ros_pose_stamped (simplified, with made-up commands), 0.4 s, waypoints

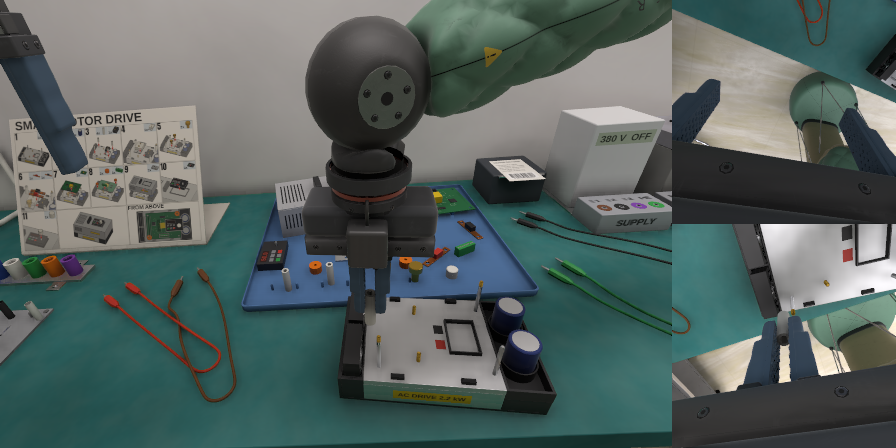R 525 170 999, 0 1 -100, -28 -96 -1, 10. L 531 445 1183, 0 0 -100, 0 -100 0, 110. Camera 278 228 1251, 84 -10 -53, -16 -98 -7
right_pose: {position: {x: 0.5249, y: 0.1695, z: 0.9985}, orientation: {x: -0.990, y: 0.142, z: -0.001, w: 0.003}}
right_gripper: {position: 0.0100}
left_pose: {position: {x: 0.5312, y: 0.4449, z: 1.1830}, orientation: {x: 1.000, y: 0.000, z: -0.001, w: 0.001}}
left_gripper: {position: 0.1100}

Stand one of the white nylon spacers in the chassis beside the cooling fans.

right_pose: {position: {x: 0.5167, y: 0.1628, z: 0.9930}, orientation: {x: -0.990, y: 0.142, z: 0.002, w: 0.001}}
right_gripper: {position: 0.0003}
left_pose: {position: {x: 0.5320, y: 0.4456, z: 1.1825}, orientation: {x: 1.000, y: 0.000, z: -0.001, w: 0.001}}
